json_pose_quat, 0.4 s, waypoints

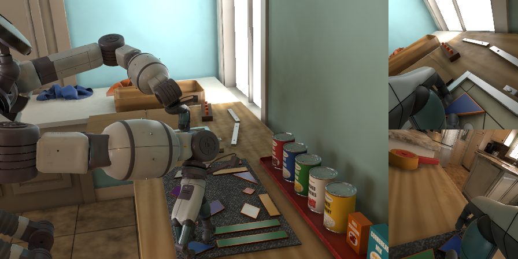R 638 -691 14, 11 -13 -99, -73 -69 1, 30, tips 24 23 133, 25 93 135, 9 54 93. L 789 46 18, 9 -3 -100, -34 -94 0, 5, tips 24 -36 133, 26 -76 135, 8 -47 86. Camera 448 -1509 641, 22 91 -35, 97 -26 -6
{"right": {"position": [0.638, -0.691, 0.014], "rotation": [0.039, 0.915, -0.394, 0.077], "gripper": 0.030, "thumb": [0.024, 0.023, 0.133], "index": [0.025, 0.093, 0.135], "middle": [0.009, 0.054, 0.093]}, "left": {"position": [0.789, 0.046, 0.018], "rotation": [0.006, 0.984, -0.174, 0.049], "gripper": 0.005, "thumb": [0.024, -0.036, 0.133], "index": [0.026, -0.076, 0.135], "middle": [0.008, -0.047, 0.086]}}

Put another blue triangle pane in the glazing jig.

{"right": {"position": [0.639, -0.690, 0.007], "index": [0.024, 0.093, 0.135], "middle": [0.009, 0.054, 0.092]}, "left": {"position": [0.789, 0.046, 0.019], "gripper": 0.000, "thumb": [0.025, -0.045, 0.130], "index": [0.029, -0.068, 0.131]}}
